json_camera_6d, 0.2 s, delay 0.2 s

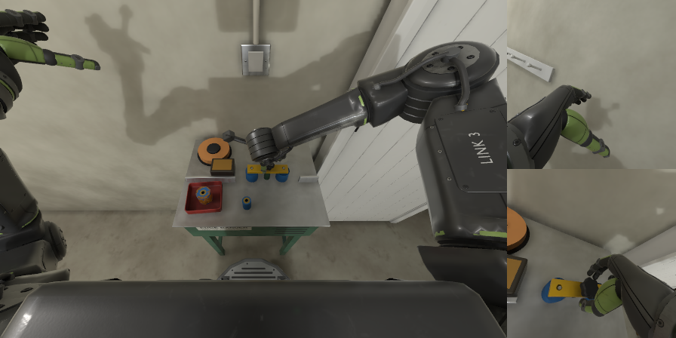R 50 -20 593, 1 59 81, 40 -74 54, 48, tips 15 15 124, 24 79 126, 7 78 125, -10 40 66, -21 39 59. L -344 -230 308, 38 -54 76, 77 64 7, 96, tips 15 12 123, 21 -106 124, 4 -106 125, -13 -107 122, -28 -104 102. Base. Head 0 54. Camera 559, 0 -58 -81
{"right": {"position": [0.050, -0.020, 0.593], "rotation": [-0.915, -0.322, 0.243, 0.404, -0.741, 0.537], "gripper": 0.048, "thumb": [0.015, 0.015, 0.124], "index": [0.024, 0.079, 0.126], "middle": [0.007, 0.078, 0.125], "ring": [-0.010, 0.040, 0.066], "little": [-0.021, 0.039, 0.059]}, "left": {"position": [-0.344, -0.230, 0.308], "rotation": [0.519, -0.553, -0.651, 0.767, 0.638, 0.070], "gripper": 0.096, "thumb": [0.015, 0.012, 0.123], "index": [0.021, -0.106, 0.124], "middle": [0.004, -0.106, 0.125], "ring": [-0.013, -0.107, 0.122], "little": [-0.028, -0.104, 0.102]}, "base": [0.000, 0.000, 0.000], "head": [0.000, 0.948]}

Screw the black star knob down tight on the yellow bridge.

{"right": {"position": [0.053, -0.019, 0.592], "rotation": [-0.888, 0.374, -0.268, -0.460, -0.717, 0.523], "gripper": 0.048, "thumb": [0.015, 0.015, 0.124], "index": [0.023, 0.078, 0.126], "middle": [0.007, 0.079, 0.125], "ring": [-0.010, 0.040, 0.066], "little": [-0.021, 0.039, 0.059]}, "left": {"position": [-0.344, -0.230, 0.307], "rotation": [0.520, -0.552, -0.651, 0.767, 0.638, 0.072], "gripper": 0.096, "thumb": [0.015, 0.012, 0.123], "index": [0.021, -0.106, 0.124], "middle": [0.004, -0.106, 0.125], "ring": [-0.013, -0.107, 0.122], "little": [-0.028, -0.104, 0.102]}, "base": [0.000, 0.000, 0.000], "head": [0.000, 0.948]}
